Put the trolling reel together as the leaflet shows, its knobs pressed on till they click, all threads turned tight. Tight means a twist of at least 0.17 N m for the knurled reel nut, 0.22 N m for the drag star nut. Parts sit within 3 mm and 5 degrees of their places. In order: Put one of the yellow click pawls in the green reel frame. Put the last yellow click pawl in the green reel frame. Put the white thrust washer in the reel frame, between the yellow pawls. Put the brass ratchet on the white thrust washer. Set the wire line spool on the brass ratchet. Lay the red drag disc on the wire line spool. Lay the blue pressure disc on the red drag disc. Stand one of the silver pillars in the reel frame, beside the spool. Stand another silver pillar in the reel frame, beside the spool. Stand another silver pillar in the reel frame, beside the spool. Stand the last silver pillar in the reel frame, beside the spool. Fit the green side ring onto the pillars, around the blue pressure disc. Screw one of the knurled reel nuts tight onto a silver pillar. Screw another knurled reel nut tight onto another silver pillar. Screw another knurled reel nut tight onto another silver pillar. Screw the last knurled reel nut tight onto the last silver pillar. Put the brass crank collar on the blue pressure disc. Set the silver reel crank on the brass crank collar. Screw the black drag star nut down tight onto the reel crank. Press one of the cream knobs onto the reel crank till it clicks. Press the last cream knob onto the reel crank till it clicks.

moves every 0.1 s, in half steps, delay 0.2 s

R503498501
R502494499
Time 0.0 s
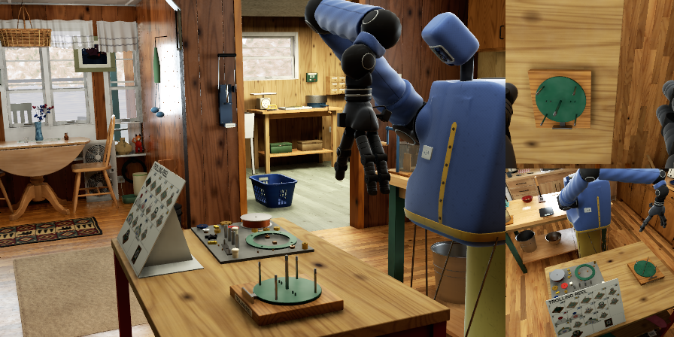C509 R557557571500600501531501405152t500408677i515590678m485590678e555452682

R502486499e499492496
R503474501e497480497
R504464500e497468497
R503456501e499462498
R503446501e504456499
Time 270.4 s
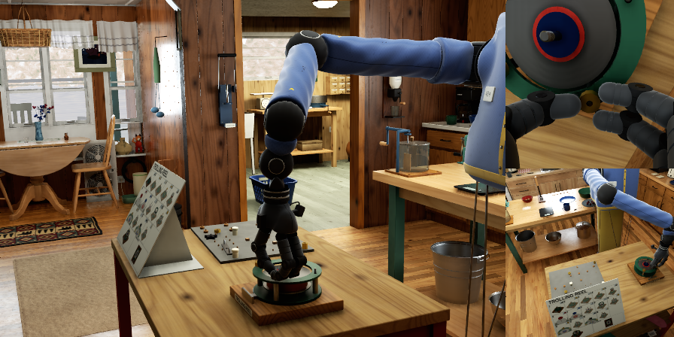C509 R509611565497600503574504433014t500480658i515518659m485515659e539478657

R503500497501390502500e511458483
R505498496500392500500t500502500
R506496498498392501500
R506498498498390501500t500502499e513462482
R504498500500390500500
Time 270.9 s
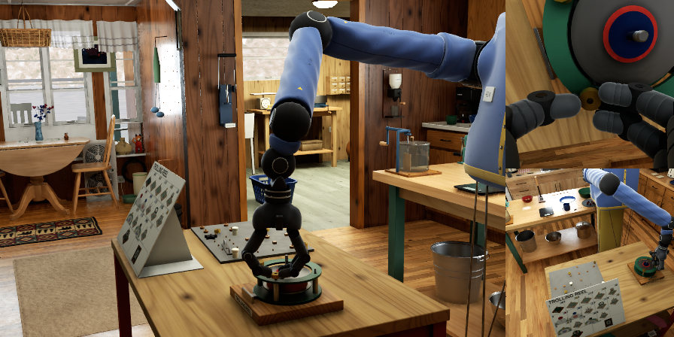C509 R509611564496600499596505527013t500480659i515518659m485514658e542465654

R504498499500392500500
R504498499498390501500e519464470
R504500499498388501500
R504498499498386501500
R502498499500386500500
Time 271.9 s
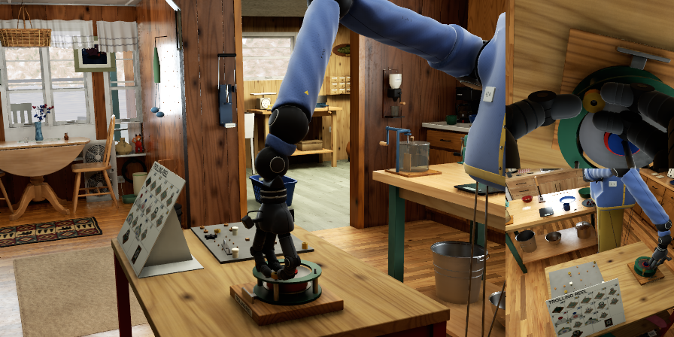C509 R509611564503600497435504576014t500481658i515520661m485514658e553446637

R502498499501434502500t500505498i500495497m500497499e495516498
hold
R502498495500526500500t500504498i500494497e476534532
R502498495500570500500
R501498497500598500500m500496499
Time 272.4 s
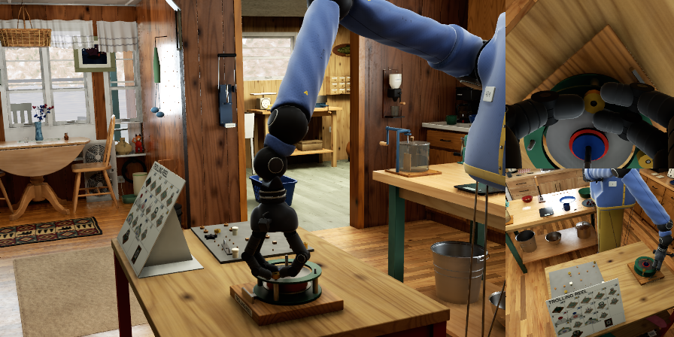C509 R510611565504600498411504545011t500484657i515520661m485515659e551449639

R500496496500610500500t500503499
R501496497500614500500
R501496497500612500500
R501496497500610500500
R502496499502610499500t500504498i500494497
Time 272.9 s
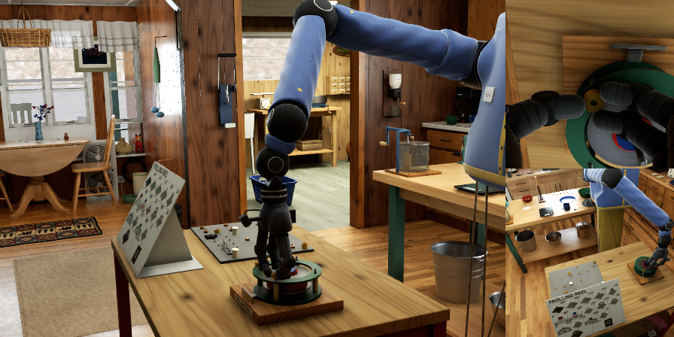C509 R509611564501600495486505599010t500484658i515519661m485514659e543461653

R502496499502610499500e485550518
R502496499502610499500m500497499
R504498500500610500500
R504498500500610500500
R504498500502608499500e494546502
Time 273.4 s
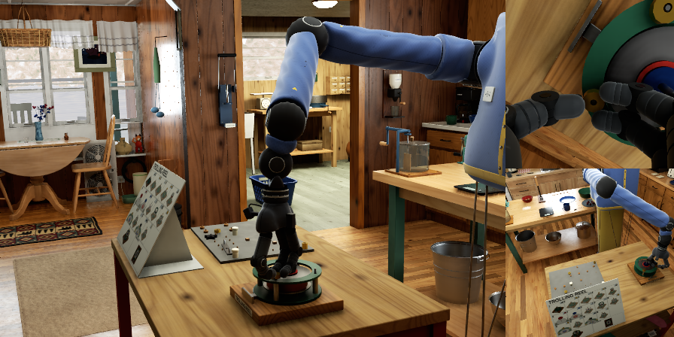C509 R508611564497600497576505565009t500483658i515518661m485512659e539473660

R504498500502600499500e500528487
R506498500502590499500
R506498500502590499500
R506498500501598497500e498542494
R506498500501604497500
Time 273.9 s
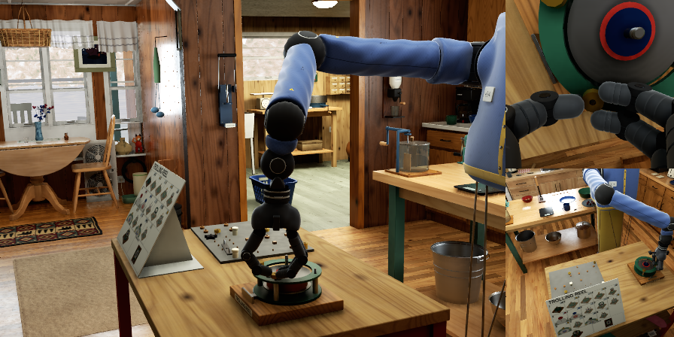C509 R508611564495600501598505481009t500483658i515517661m485512659e538482661

R506498500502606499500
R506496500502606499500
R508496499500606500500
R507498497500604500500e500540494
R507496497499604498500e500534494
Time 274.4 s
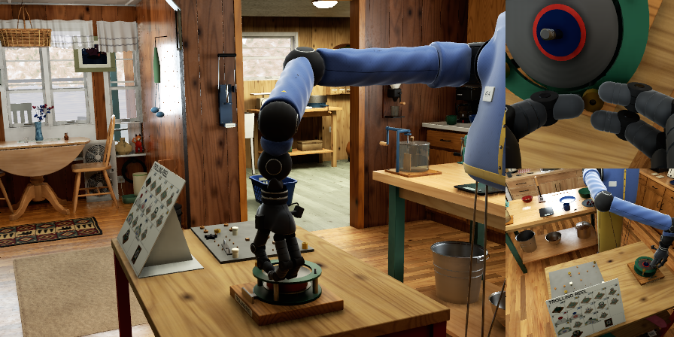C509 R508611565498600504541504409009t500483658i515517661m485512659e537493662

R507496495499604498500e501536497
R505498496501604497500e503542497
R505496496501604497500
R504496494500604500500
R504498494500602500500e502530506
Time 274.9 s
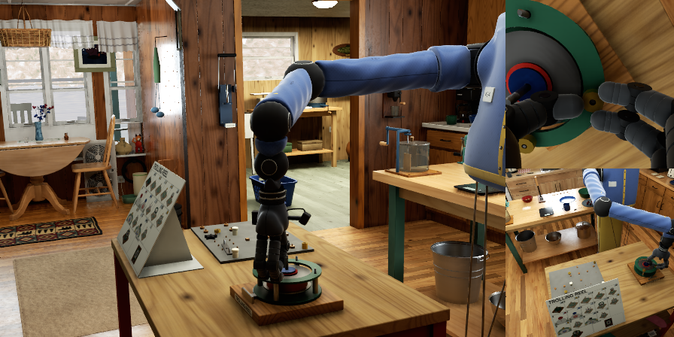C509 R509611565503600504449505414009t500483658i515517661m485512659e537502663

R504496494500602500500e501520504
R502496495500600500500e501514508
R502496495500598500500t500504499m500499500e500516506
R500496496500568500500t500502500i500498499e500504506
Rt500499500i500501500m500501500
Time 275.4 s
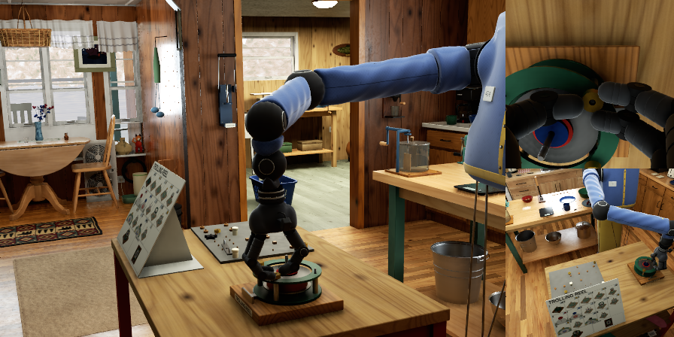C509 R510612565504600501401504488010t500483658i515517661m485512659e537507665

R500496496t500498500i500502500m500502500e500490496
Rt500498500i500503500m500503500
hold
Ri500501500
R502498499498498501500
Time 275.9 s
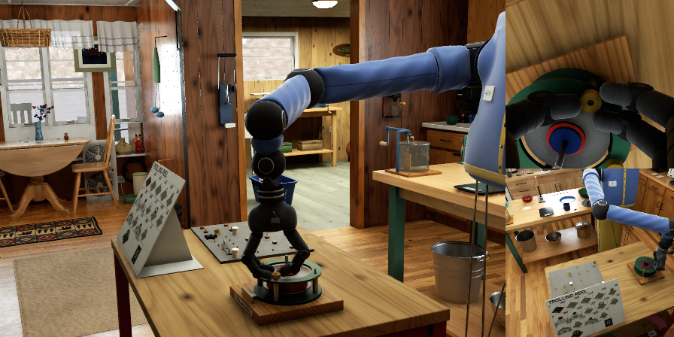C509 R509611565504600501400504500014t500480658i515520661m485514659e537506666

R503498497500470500500e501466487
R504496499500434500500e500444477
R501492497501412502500
R504496499500402500500
R501496497500398500500t500501500e502466476
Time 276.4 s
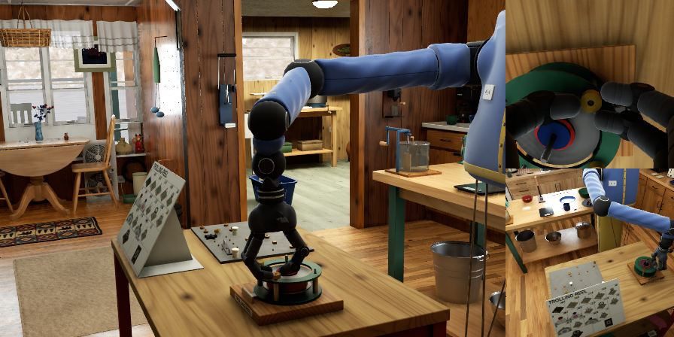C509 R509611565504600502408504461015t500480658i515520661m485515659e537497663

R501496497500396500500
R503496497501396502500
R503496497499396503500m500501500e506460481
R501498497500394500500
R501498497500400500500
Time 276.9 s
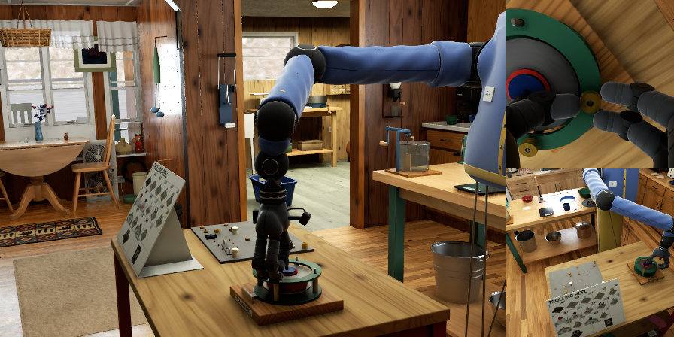C509 R509611565500600504478504403015t500480658i515520661m485515659e538487659

R501500497500408500500e507466485
R501500497500412500500e505478490
R502498495501404502500
R503498497498396501500t500501499
R505498496498392501500
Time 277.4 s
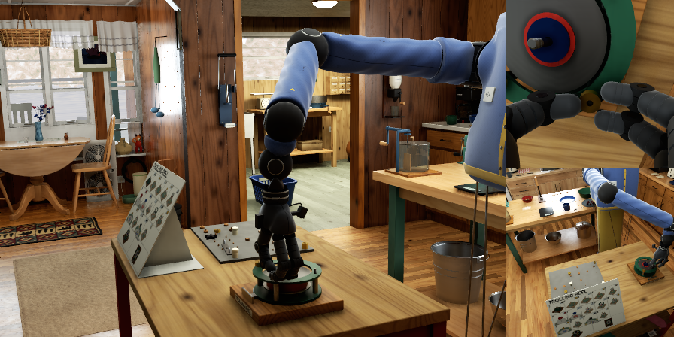C509 R509611565497600504562505422015t500480658i515520661m485516659e539477656

R503498497500392500500e511458483
R505498496501392502500t500502500
R505498496501392502500
R505500496500392500500e514462480
R506500498500392500500
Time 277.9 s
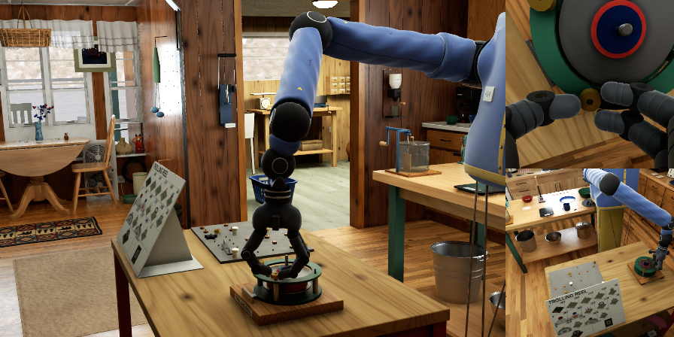C509 R509611564495600500599505509015t500480658i515520661m485516659e542466653

R504498499498390501500
R504498499498388501500e518462474
R506498500500386500500
R504498500500386500500
R504498499498388501500e525470459
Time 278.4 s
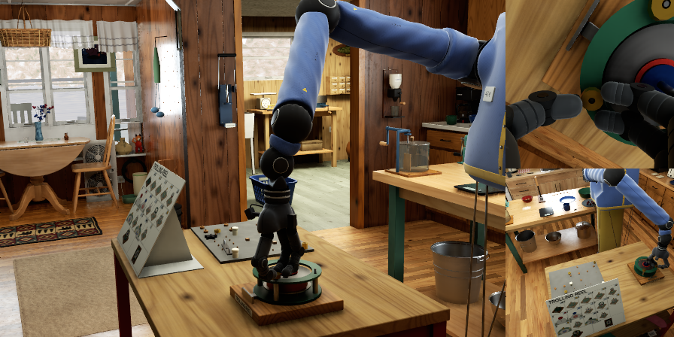C509 R509611564498600497544504590014t500481658i515520661m485516659e547454646

R502498499498390501500
R502496499500394500500e519486465
R502496499500402500500t500499500i500499499e505504485
R502498499498406501500t500504501i500497498m500497501e498512494
R503500501498406501500m500501501e496514495
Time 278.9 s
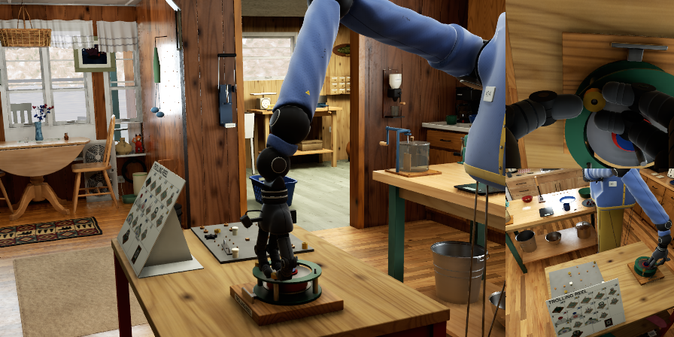C509 R509611564502600497449504586014t500482658i515521662m485516659e553447637

R500498500500408500500i500498499e497516493
R501498497500438500500t500499499i500497498m500501500e495518498
Rt500501498i500495498m500498500e488522509
R500498496500528500500t500502497i500494497m500497499e474536533
R500498496500574500500t500503498i500495498
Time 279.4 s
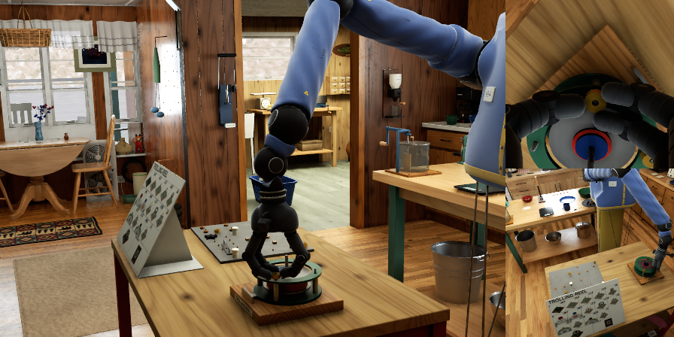C509 R510611565504600498408505540011t500484658i515520660m485514659e552448638

R500498496500600500500t500504499i500495498m500496499
R500496496500610500500t500503499
R500496496502614499500m500496499
R501498497502612499500t500504499
R501498497502610499500m500496498
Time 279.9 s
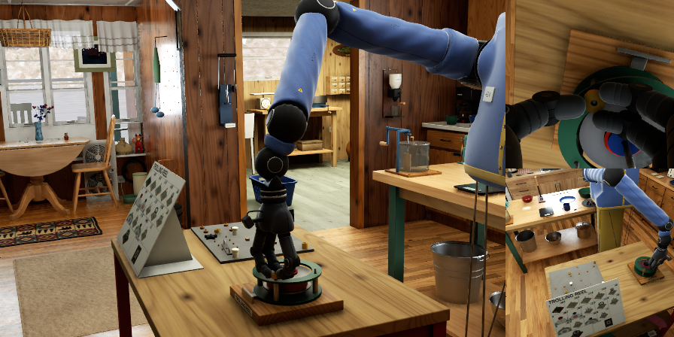C509 R509611564502600496469505595009t500484657i515518661m485513659e544459651

R502498499500610500500
R502498499501608502500i500495497e486546520
R503498501502608499500t500504498
R504498500502610499500
R504498500502610499500
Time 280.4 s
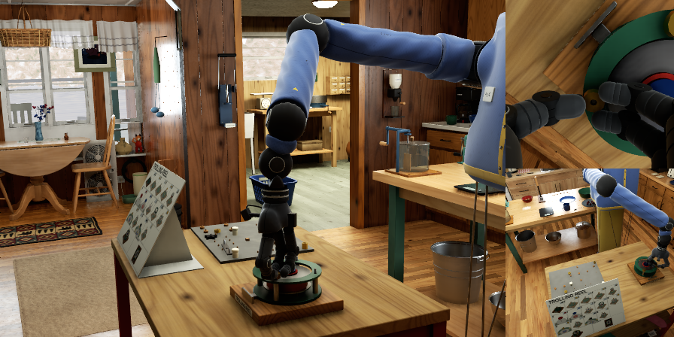C509 R508611564497600496564505577008t500484658i515518661m485513659e539471659

R504498500502606499500e494546502
R506498500502598499500e499526492
R506498500502590499500
R506498500502590499500
R506498500502598499500e498544494
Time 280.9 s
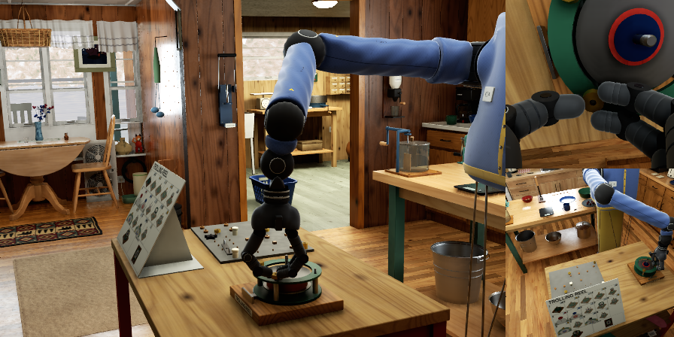C509 R508612564495600500600505494008t500484658i515517661m485512658e538481661

R506498500501604497500
R508498499501604497500
R507498497500604500500e500540494
R507498497500604500500
R507498497502604499500
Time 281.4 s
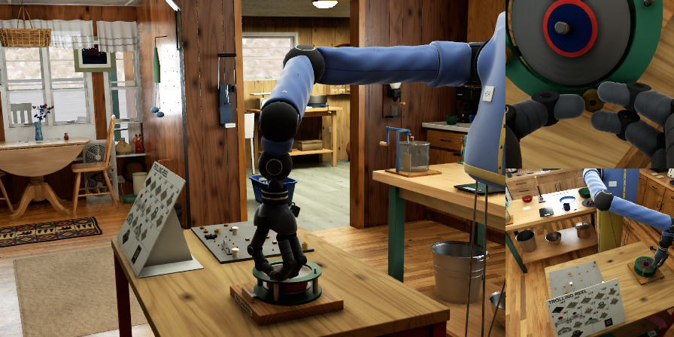C509 R508612565497600503555504417008t500484658i515517661m485512658e537491662

R507498495501604497500
R507498495499604498500e500536496
R507498495500604500500
R504498494500604500500
R504498494499602498500
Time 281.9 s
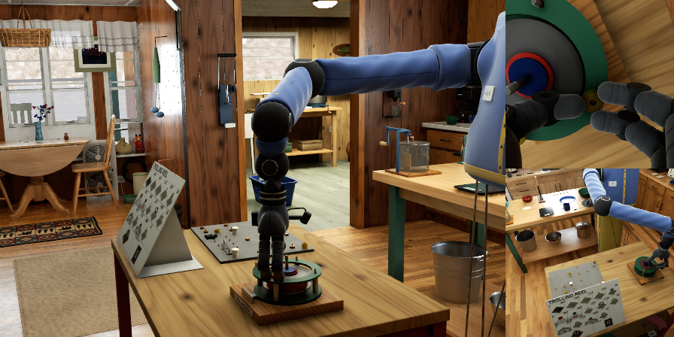C509 R509612565501600504463505407008t500484658i515517661m485512658e537500662

R504498494499600498500e501534504
R502498495500600500500e501520502
R502498493500600500500e501514508
R502498493500594500500t500504499i500497498m500499500e501512508
R500496496498562501500t500501500i500499499e498502505
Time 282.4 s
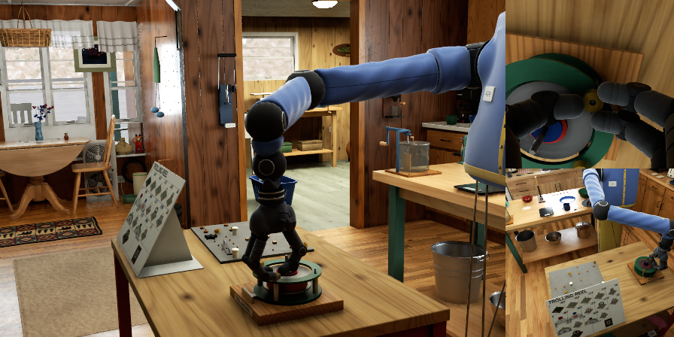C509 R510612565504600502404505474008t500483658i515517661m485512658e537507665

R500496496t500499500i500501500m500501500
R500496496500504500500t500498500i500502500m500502500
Rt500498500i500503500m500503500
hold
hold
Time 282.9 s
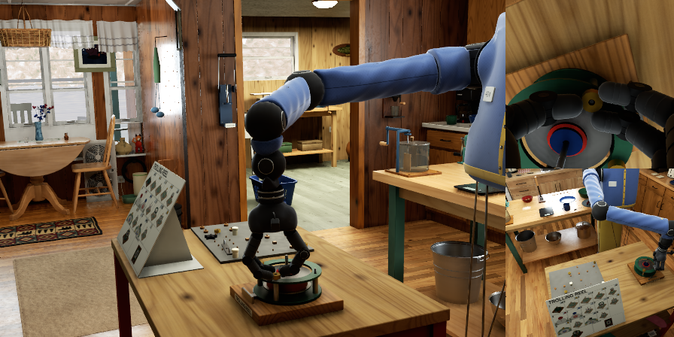C509 R510612565505600500400505502012t500481658i515518661m485513658e537507666

hold
R502496495499462503500m500502501e497452482
R502496495499424503500m500503501
R502492495500404500500e502448471
R503498497500398500500i500500499m500502500e504460475
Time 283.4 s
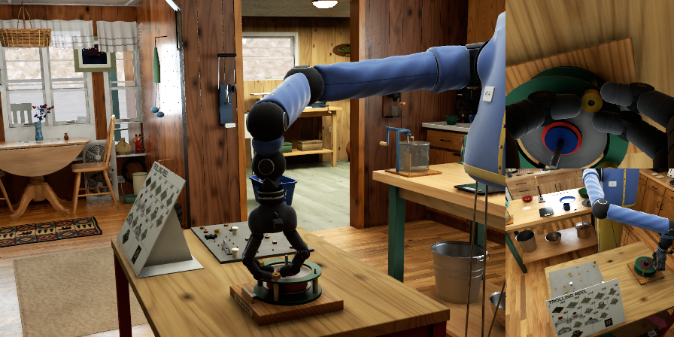C509 R509611565504600501403504476014t500481658i515520661m485515658e537500664

R501496497500396500500
R501496497501396502500m500501500
R502498499501396502500e505464479
R501498497500394500500
R501498497500394500500e507460478
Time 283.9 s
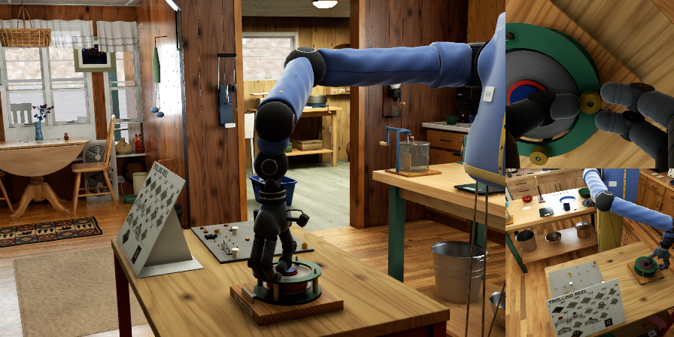C509 R509611565501600504463504407016t500480658i515520661m485517659e538489659

R501498497500402500500t500501499m500499500
R501498497498410501500
R503500497498410501500t500502499
R500498496501402502500t500502500
R502498495501396502500
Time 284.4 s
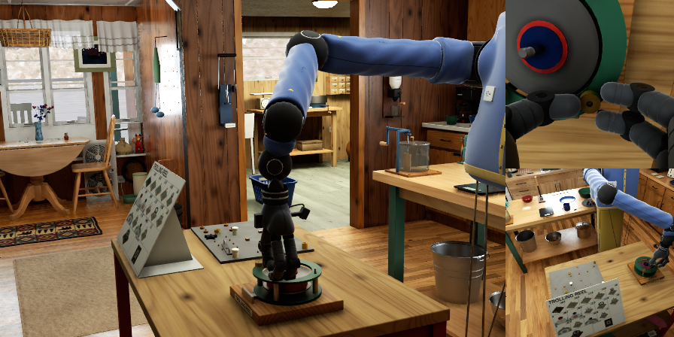C509 R509611565498600504549504413015t500480657i515520660m485516659e539479657

R504498494500392500500
R505498496500392500500t500502500
R505498496498390501500e510460488
R506500498498390501500
R506500498500392500500
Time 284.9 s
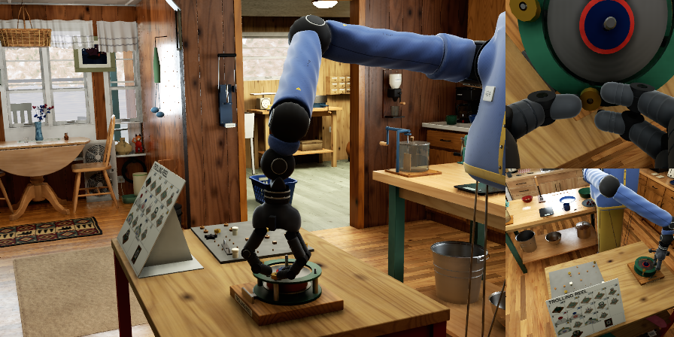C509 R508611564496600500600504493015t500481658i515520660m485516659e541468654

R507500497500392500500e516462475
R506500498500390500500e519460472
R506498498498388501500
R506498500498386501500
R503498501498386501500e524466461
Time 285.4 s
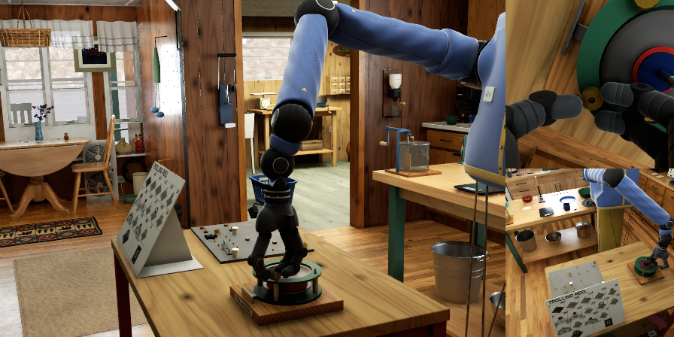C509 R509611563498600497558504581014t500482658i515520661m485516659e546456647

R502498499500388500500t500499500i500499500
R504498499500390500500
R504498499498396501500e515490471
R502496499498402501500i500498500e504502488
R500498500498404501500t500504501i500498499m500497502e497512497
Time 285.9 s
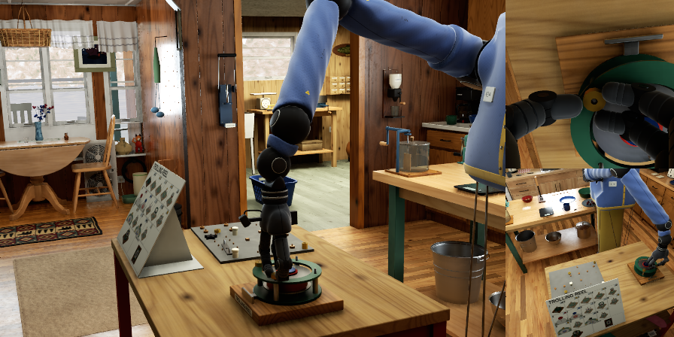C509 R510612564502600496462504592015t500481658i515522661m485516659e553447637

R503500501500406500500m500502502e496516495
R502498499501412502500t500504501m500503502e497516493
R501498497501444502500t500499499i500497498m500501500e494518500
R500500496500488500500t500500498i500495498m500499500e486526514
R500498494500540500500t500502497i500493497m500497499e473538536
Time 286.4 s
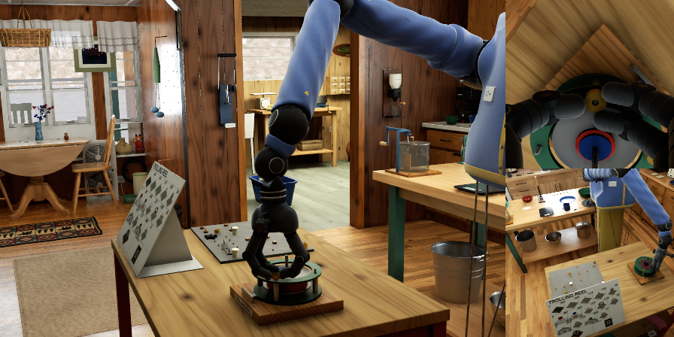C509 R510611565504600499408504540011t500484659i515521661m485515659e552448637

R500498494500578500500
R500498496500602500500t500503499
R502498495500612500500m500496499
R500496496500614500500
R501498497500612500500t500503499
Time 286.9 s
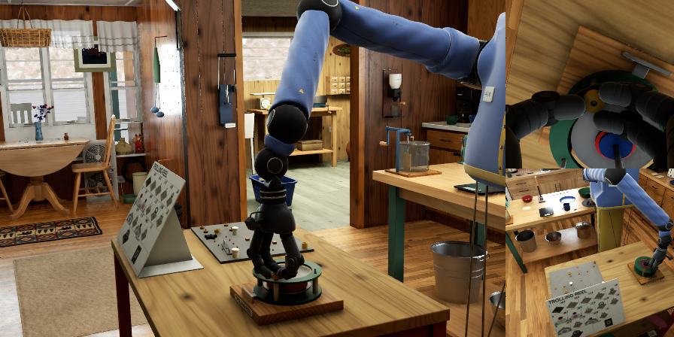C509 R509612564502600496453504588009t500484657i515518660m485514659e545457649

R501498497502612499500e481550528
R504498499502612499500
R504498499502610499500
R504498499502610499500
R504498500502610499500e491550510
